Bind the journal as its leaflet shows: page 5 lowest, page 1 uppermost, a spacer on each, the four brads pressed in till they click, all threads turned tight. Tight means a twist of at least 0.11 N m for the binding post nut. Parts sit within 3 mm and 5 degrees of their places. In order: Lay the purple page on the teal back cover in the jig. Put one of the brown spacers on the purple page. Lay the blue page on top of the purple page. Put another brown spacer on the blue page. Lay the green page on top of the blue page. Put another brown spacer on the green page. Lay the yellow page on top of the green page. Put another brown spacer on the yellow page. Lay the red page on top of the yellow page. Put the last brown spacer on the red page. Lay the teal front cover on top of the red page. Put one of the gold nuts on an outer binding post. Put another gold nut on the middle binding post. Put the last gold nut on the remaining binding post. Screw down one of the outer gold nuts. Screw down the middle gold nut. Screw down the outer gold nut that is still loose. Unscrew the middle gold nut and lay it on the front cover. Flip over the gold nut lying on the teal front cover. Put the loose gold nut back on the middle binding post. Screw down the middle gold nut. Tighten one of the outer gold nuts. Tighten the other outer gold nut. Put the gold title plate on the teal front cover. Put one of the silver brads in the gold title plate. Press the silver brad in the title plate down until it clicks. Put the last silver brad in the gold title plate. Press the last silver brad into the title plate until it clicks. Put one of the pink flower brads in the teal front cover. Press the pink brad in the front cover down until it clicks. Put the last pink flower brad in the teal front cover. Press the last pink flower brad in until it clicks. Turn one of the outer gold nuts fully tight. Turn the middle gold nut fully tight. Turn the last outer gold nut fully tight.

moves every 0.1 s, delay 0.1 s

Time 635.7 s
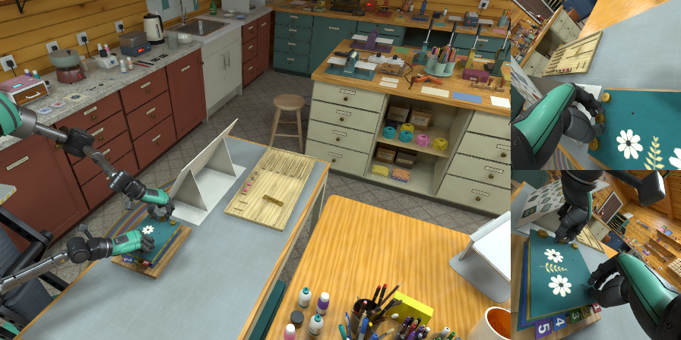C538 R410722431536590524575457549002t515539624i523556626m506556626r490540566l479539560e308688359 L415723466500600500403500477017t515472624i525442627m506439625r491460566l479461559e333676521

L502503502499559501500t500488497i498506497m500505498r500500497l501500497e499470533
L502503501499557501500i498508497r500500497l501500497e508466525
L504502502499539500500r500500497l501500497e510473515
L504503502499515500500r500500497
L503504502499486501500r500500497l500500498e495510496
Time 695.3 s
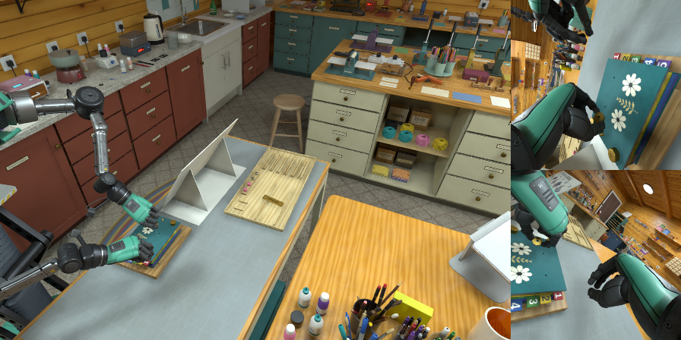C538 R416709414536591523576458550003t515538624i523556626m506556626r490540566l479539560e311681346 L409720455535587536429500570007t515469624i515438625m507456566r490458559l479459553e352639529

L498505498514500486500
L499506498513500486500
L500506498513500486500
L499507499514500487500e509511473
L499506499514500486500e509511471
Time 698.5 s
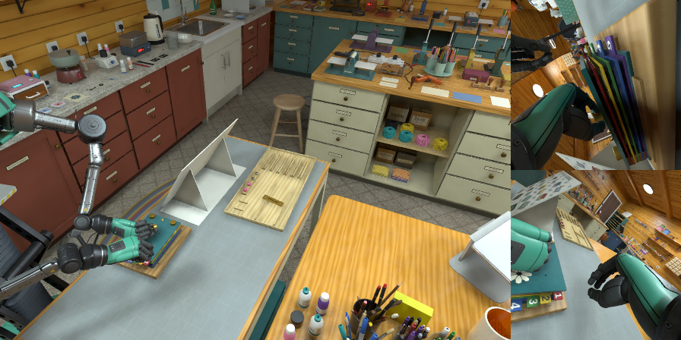C538 R416709414536591523576458550003t515538624i523556626m506556626r490540566l479539560e311680346 L408724454566536566429500570007t515469625i516437625m507456567r490458559l479459553e358653507

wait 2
L501502501
L501503501i500504499
Lt500499500i500501500
Lt500501500i500499500
Lt500502500i500499500
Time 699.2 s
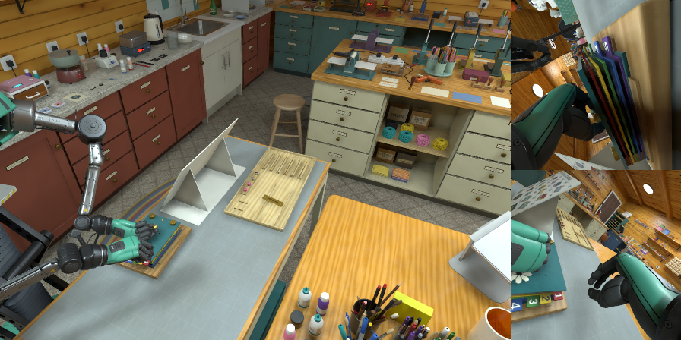C538 R416709414536591523576458550003t515538624i523556626m506556626r490540566l479539560e311680346 L408725454566536566429500570008t515469625i515437626m507456567r490458559l479459553e358653507

Lt500502500i500498500
Lt500502500i500498500
Lt500505500i500495500m500500501r500500501l500500501
Li500496500m500500502r500500502l500502503
Lm500499504r499500503l500501504
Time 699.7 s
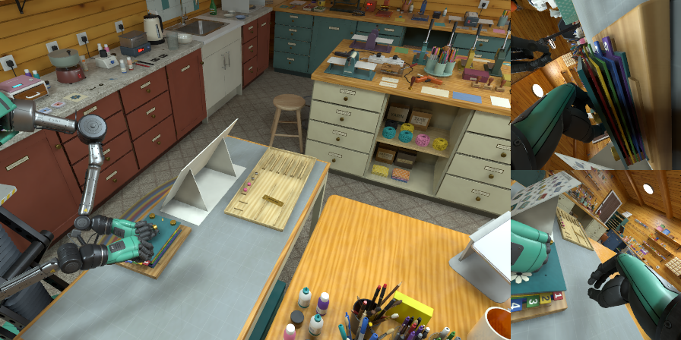C538 R416709414536591523576458550003t515538624i523556626m506556626r490540566l479539560e311680346 L408725454566536566429500570015t515474625i516432626m507456568r490458560l479459554e358653507

Ll500501504
Lm500500502r500500502l500501502
Li499500500m500500502r500500502l500500502
L502501501499500501500l501500501
L502500501494500506500m500500502r500501501
L503498502489500511500r500501501
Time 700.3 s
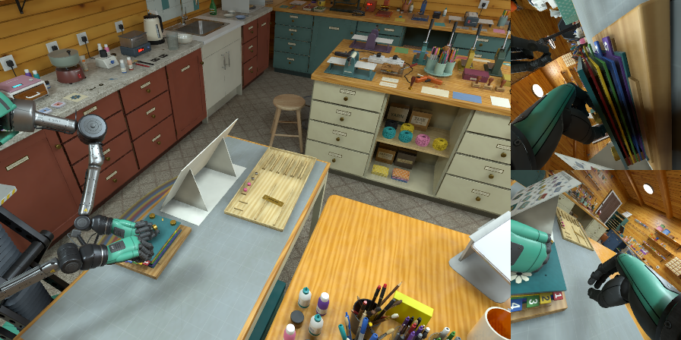C538 R416709414536591523576458550003t515538624i523556626m506556626r490540566l479539560e311680346 L408725454566536566429500570018t515476625i515431626m507456572r490458564l478461559e358653507

L504497503487500514500
L504497503486500515500m500500501r500501501e499484519
L504497503486500515500e498484518
L503498503485500515500e496486519
L504498504485500515500
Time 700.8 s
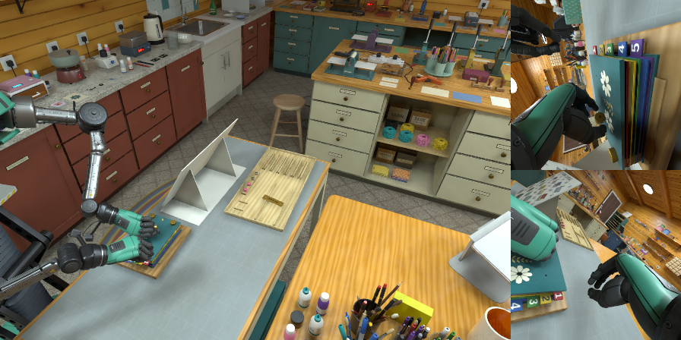C538 R416710414536591523576458550003t515538624i523556626m506556626r490540566l479539560e311681346 L408724455555563556429499570018t515476625i515430626m507456574r490460566l479461559e357647518

L504499504486500514500
L504498504486500514500
L504499504486500515500
L505499504486500515500
L505500504486500515500
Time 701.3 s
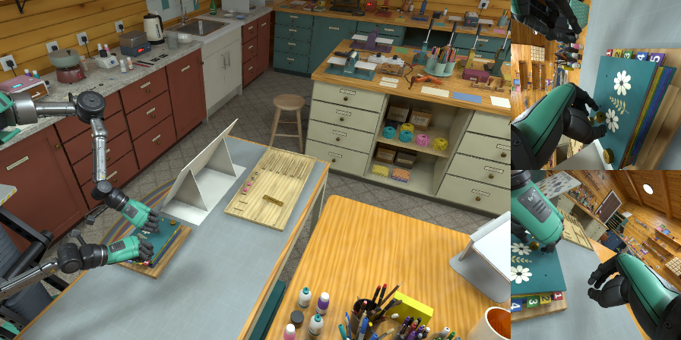C538 R416709414536591523576458550003t515538624i523556626m506556626r490540566l479539560e311681346 L409723455536586537429500570018t515476625i515430626m507456574r490460566l479461559e352641528

L504500504485500515500e496488509
L504500504485500515500
L504501505486500515500
L504502504486500515500
L504502504486500515500
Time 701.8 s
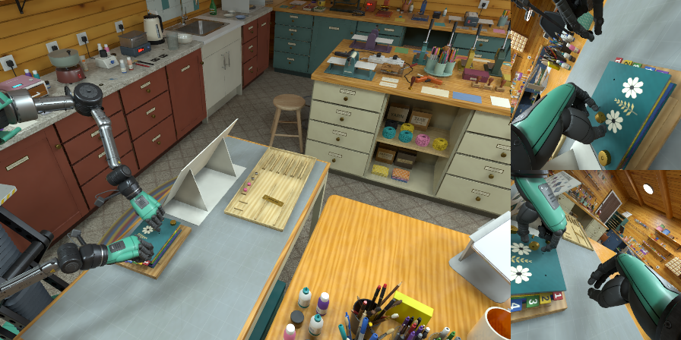C538 R416709414536591523576458550003t515538624i523556626m506556626r490540566l479539560e311680346 L409723455515598516429500570018t515476625i515430626m507456574r490460566l479461559e350636532

L504502504486500515500
L505502505486500515500
L504502505485500516500
L504502504485500516500
L503503504486500514500
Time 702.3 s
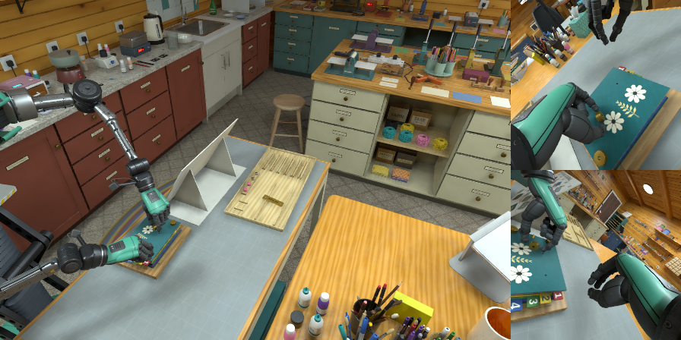C538 R416709414536591523576458550003t515538624i523556626m506556626r490540566l479539560e311680347 L410723456488599489429499570018t515476625i515430626m507456574r490460566l479461559e350634533

L503503502491500509500
L502502501496500504500
L502502500
hold
hold
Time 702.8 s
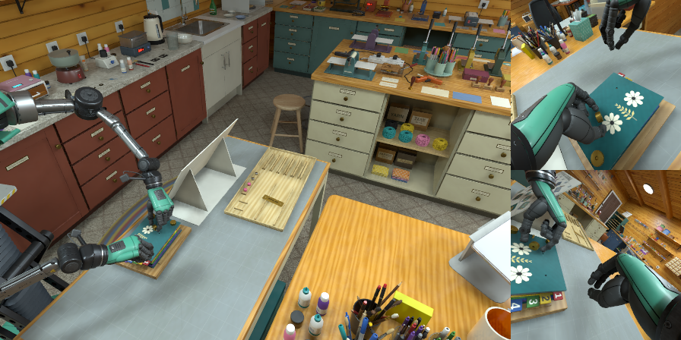C538 R416709414536591523576458550003t515538624i523556626m506556626r490540566l479539560e311680347 L410723456476594476429499570018t515476625i515430626m507456574r490460566l479461559e348641533

hold
Lt500496500i500504500
Lt500494500i500506500
Lt500494500i500506500
Lt500494500i501507500
Lt500495500i501507500
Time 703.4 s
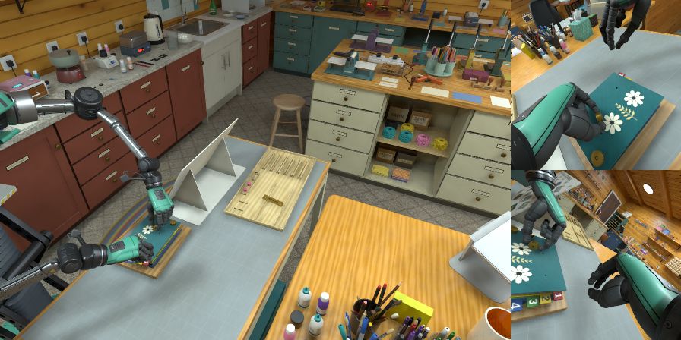C538 R416709414536591523576458550003t515538624i523556626m506556626r490540566l479539560e311680347 L410723456476594476429499570009t515470625i515436626m507456574r490460566l479461559e348641533

Lt500498499i501503499
Lt500494498i501507498m500500499r500500499
Lt501489496i502511496m500500497r500500497l500500497
Lt501487496i501512496
Lt501487496i501513496m500500497r500500497
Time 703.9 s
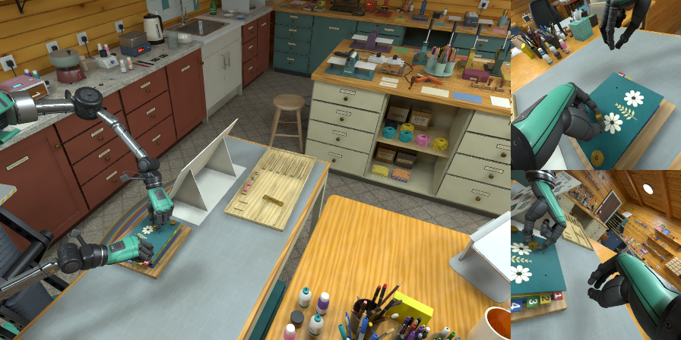C538 R416709414536591523576458550003t515538624i523556626m506556626r490540566l479539560e311680347 L410723456476594476429499570007t515469624i516438626m507456572r490460564l479461558e348641533

Li502512496m500500497r500500497l501499498
Lm500500497l501499498
Lm500500497r500500497l501499498
Lm500500497l500500498
L502500501502500498500m500500497r500499497l500500498
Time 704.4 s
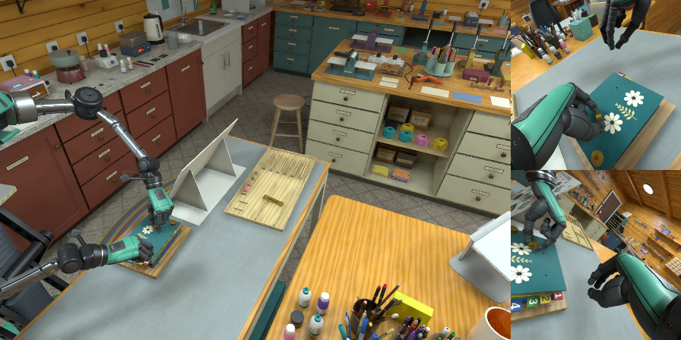C538 R416709414536591523576458550003t515538624i523556626m506556626r490540566l479539560e311680347 L410723456476594476429499570007t515469624i516438626m507456568r490460560l479460554e348641533

L501496500505500494500
L501494499509500490500t502488497m500500497r500499498l500499498
L500496498512500488500
L499499498514501486500
L499500498514501486500m500499499r499499499
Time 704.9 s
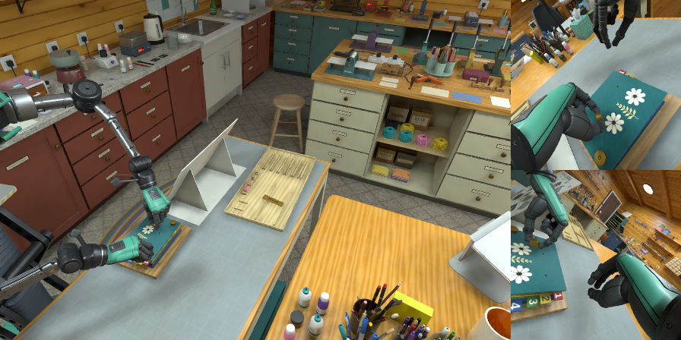C538 R416709414536591523576458550003t515538624i523556626m506556626r490540566l479539560e311680347 L409721456489599490429500570007t515469624i516439626m507456563r490459557l478459551e350634533

L500500498514500486500
L501500499514500486500
L500500499514500485500
L500501499514500485500
L500501498514499485500
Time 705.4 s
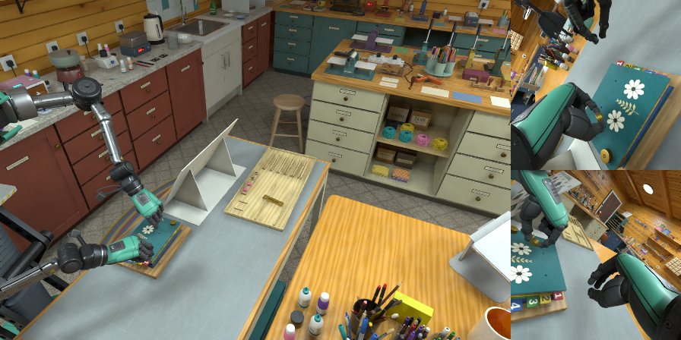C538 R416709414536591523576458550003t515538624i523556626m506556626r490540566l479539560e311680347 L409721456513598514429499571007t516469624i516439626m507455563r490458556l478459551e351631532

L500501498514500485500
L499503498514500485500
L499504498514500485500e511508481
L498506497514500485500e513508477
L498506497514500485500
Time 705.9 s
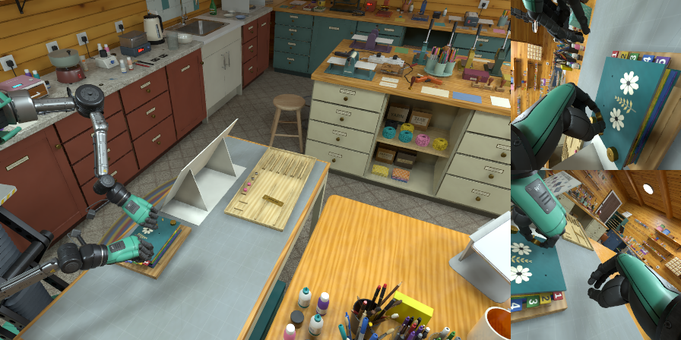C538 R416709414536591523576458550003t515538624i523556626m506556626r490540566l479539560e311680347 L409721455537585537429500570007t516469624i516439626m507455563r490458556l478459551e353636528

L498507498514500486500
L499507499514500486500
L499507499514500486500
L498507499515500485500
L498508499514500486500
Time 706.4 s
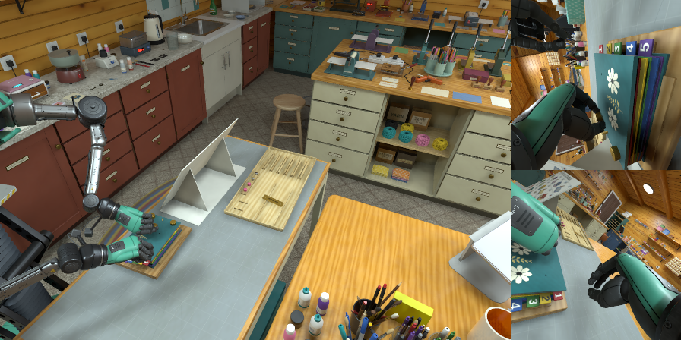C538 R416709414536591523576458550003t515538624i523556626m506556626r490540566l479539560e311680347 L408723455555562556429500570007t516469624i516439626m507455563r490458556l478459551e358642518

L499508499513500487500e506514470
L500509499510500490500
L501508500
L501507501
hold
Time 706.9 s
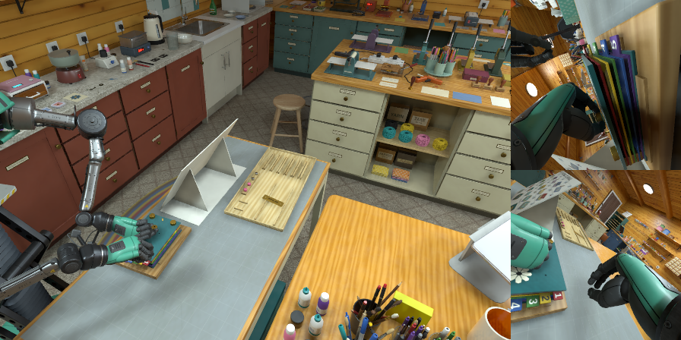C538 R416710414536591523576458550003t515538624i523556626m506556626r490540566l479539560e311680347 L408725455564542564429500571007t516469624i516439626m507455563r490458556l478459551e360648507

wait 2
L501502500
Lt501490498i501509498r500499500
Lt500497499i500503499
L501502501t500501500i500499500r500501500
Lt500502500r500501500
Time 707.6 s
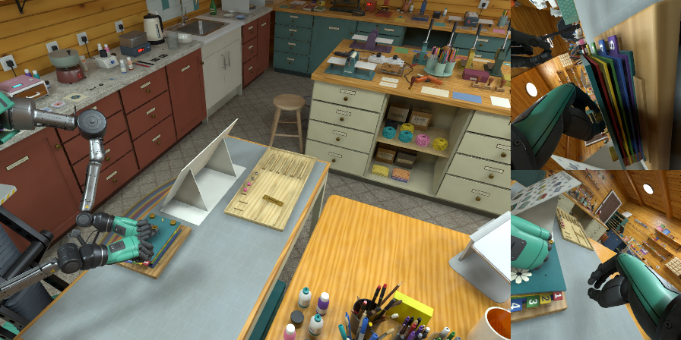C538 R416709414536591523576458550003t515538624i523556626m506556626r490540566l479539560e311680347 L408726455564542564429500571008t516469625i515438626m507455563r490458556l478459551e360648507

Lt500502500i500499500
Lt500502500i500498500
Lt500506500i500494500m500500502r500500501l500501501
Lm500499504r500501502l501502503
Lt500503500m499502507r500501506l500502505
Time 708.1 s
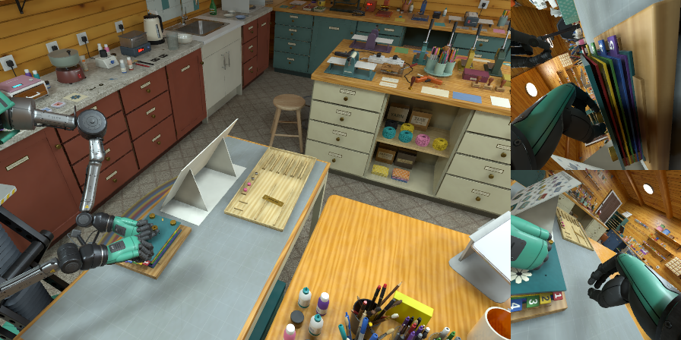C538 R416709414536591523576458550003t515538624i523556626m506556626r490540566l479539560e311680347 L408726455564542564429500571016t515474625i516433626m507455564r490459557l478459552e360648507

Li499499500m499502508
Lm500502507l500500502
Lm500501503r500500502l501500502
L501500501m500500502r500500502l501501502
L501493501499499500500r500500502l501500502
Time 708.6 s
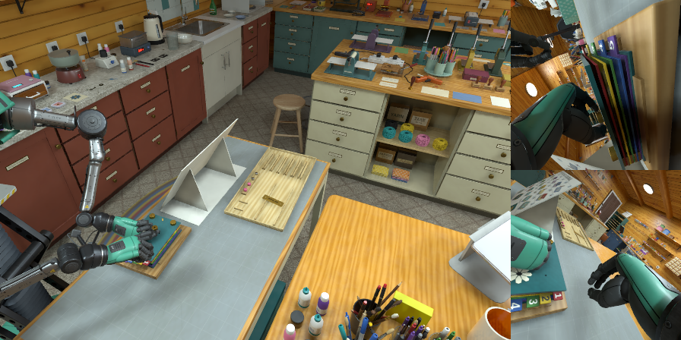C538 R416709414536591523576458550003t515538624i523556626m506556626r490540566l479539560e311680347 L408726455564542564429500571017t515476625i515431626m506457573r490460563l478461557e360648507

L502486501497497500500m500499501r500500502l500500502
L503486501493493501500r500500502
L503492501489490502500
L503496501486487503500
L504497502486487503500
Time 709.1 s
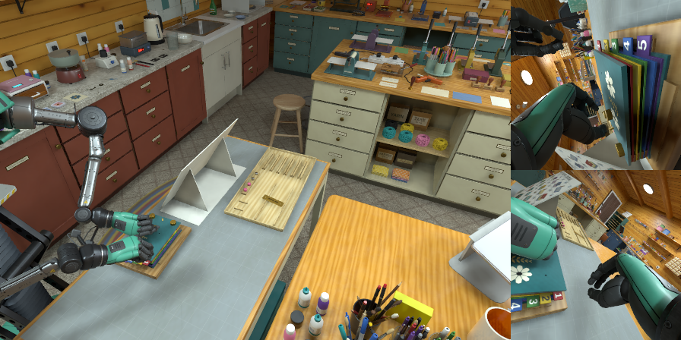C538 R416709414536591523576458550003t515538624i523556626m506556626r490540566l479539560e311680347 L408721455558549565424505564018t515476625i515430626m506456574r490460566l478461559e360647509

L504496502486487502500e501501497
L503497502486487502500
L503496501486487502500
L504496502486486502500
L504496502486486502500
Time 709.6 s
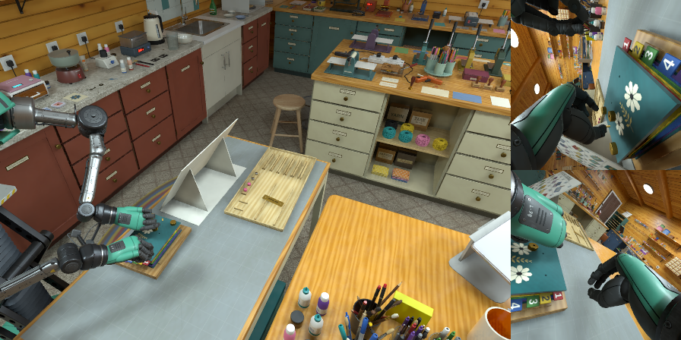C538 R416709414536591523576458550003t515538624i523556626m506556626r490540566l479539560e311680347 L408719455539568562410515540018t515476625i515430626m506456574r490460566l478461559e359648511

L504497502486487503500
L503497502486487503500
L503497503486487502500
L503497503486487502500
L503497503486487502500e500499501
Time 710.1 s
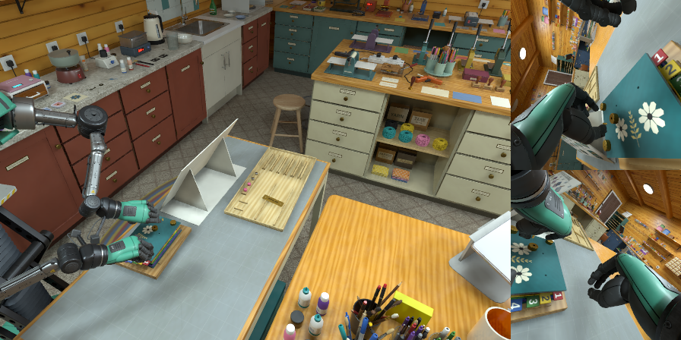C538 R416709414536591523576458550003t515538624i523556626m506556626r490540566l479539560e311680346 L409717455523583551403519513018t515476625i515430626m506456574r490460566l478461559e357649513

L503497503486487502500
L504497503486487502500
L503498503486487503500
L503497503486487503500
L503497503486487502500
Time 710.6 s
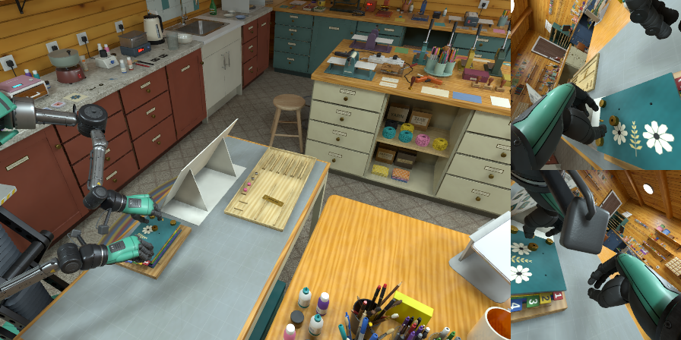C538 R416709414536591523576458550003t515538624i523556626m506556626r490540566l479539560e311680346 L409715456510594533402515487018t515476625i515430626m506456574r490460566l478461559e356649516

L503497504486487502500
L503497503486487502500
L502498503486487502500
L502499503486487502500
L502498503487487502500
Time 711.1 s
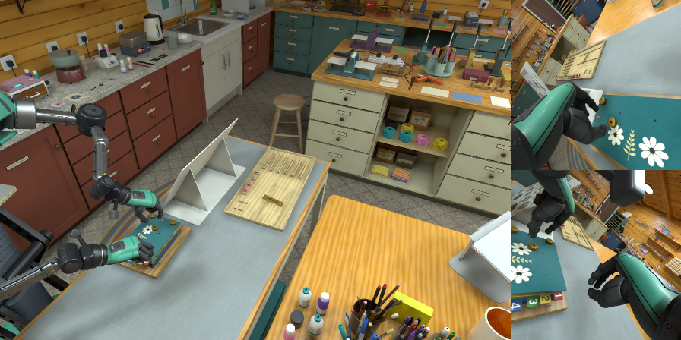C538 R416709414536591523576458550003t515538624i523556626m506556626r490540566l479539560e311680347 L410713456502599511408506462018t515476625i515430626m506456574r490460566l478461559e354651520

L502499503491492502500
Le502497499
hold
L501502500500500500500
hold
